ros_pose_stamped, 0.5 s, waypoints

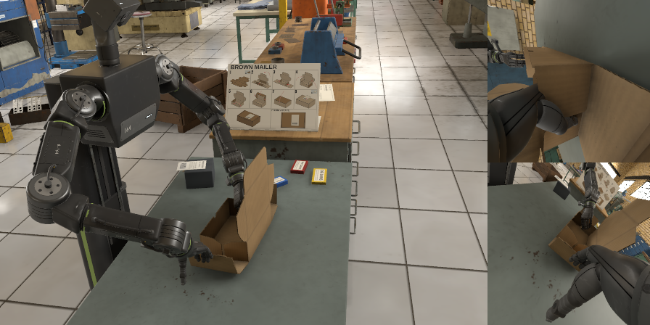R 437 -292 96, 0 1 -100, -3 100 1, 81, tips 13 -11 103, 18 89 104, 3 90 106, -11 90 102, -24 88 86. L 444 124 24, 68 4 -73, 5 99 10, 0, tips 14 -32 104, 18 -42 106, 2 -41 105, -10 -39 103, -23 -40 92. Base. Camera 1020 -1177 900, -38 82 -43, 92 39 -6
right_pose: {position: {x: 0.4375, y: -0.2920, z: 0.0958}, orientation: {x: 0.013, y: -1.000, z: -0.003, w: 0.000}}
right_gripper: {position: 0.0806}
right_thumb: {thumb_x: 0.0125, thumb_y: -0.0105, thumb_z: 0.1032}
right_index: {index_x: 0.0176, index_y: 0.0888, index_z: 0.1043}
right_middle: {middle_x: 0.0029, middle_y: 0.0899, middle_z: 0.1058}
right_ring: {ring_x: -0.0106, ring_y: 0.0899, ring_z: 0.1018}
right_little: {little_x: -0.0237, little_y: 0.0880, little_z: 0.0856}
left_pose: {position: {x: 0.4442, y: 0.1236, z: 0.0240}, orientation: {x: 0.041, y: 0.929, z: 0.037, w: 0.366}}
left_gripper: {position: 0.0000}
left_thumb: {thumb_x: 0.0135, thumb_y: -0.0324, thumb_z: 0.1037}
left_index: {index_x: 0.0178, index_y: -0.0422, index_z: 0.1055}
left_middle: {middle_x: 0.0022, middle_y: -0.0407, middle_z: 0.1048}
left_ring: {ring_x: -0.0100, ring_y: -0.0390, ring_z: 0.1027}
left_little: {little_x: -0.0226, little_y: -0.0400, little_z: 0.0918}
base: {forward: 0.0000, left: 0.0000, turn_left: 0.000}

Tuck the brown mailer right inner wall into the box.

right_pose: {position: {x: 0.4342, y: -0.2905, z: 0.0286}, orientation: {x: -0.016, y: -1.000, z: 0.001, w: 0.001}}
right_thumb: {thumb_x: 0.0126, thumb_y: -0.0101, thumb_z: 0.1035}
right_index: {index_x: 0.0175, index_y: 0.0884, index_z: 0.1047}
right_middle: {middle_x: 0.0029, middle_y: 0.0901, middle_z: 0.1058}
right_ring: {ring_x: -0.0106, ring_y: 0.0901, ring_z: 0.1017}
right_little: {little_x: -0.0238, little_y: 0.0879, little_z: 0.0857}
left_pose: {position: {x: 0.4446, y: 0.1254, z: 0.0195}, orientation: {x: 0.041, y: 0.926, z: 0.037, w: 0.374}}
left_thumb: {thumb_x: 0.0145, thumb_y: -0.0639, thumb_z: 0.0856}
left_index: {index_x: 0.0149, index_y: -0.0197, index_z: 0.0936}
left_middle: {middle_x: 0.0046, middle_y: -0.0310, middle_z: 0.0988}
left_ring: {ring_x: -0.0098, ring_y: -0.0348, ring_z: 0.1000}
base: {forward: -0.0002, left: -0.0002, turn_left: 0.000}
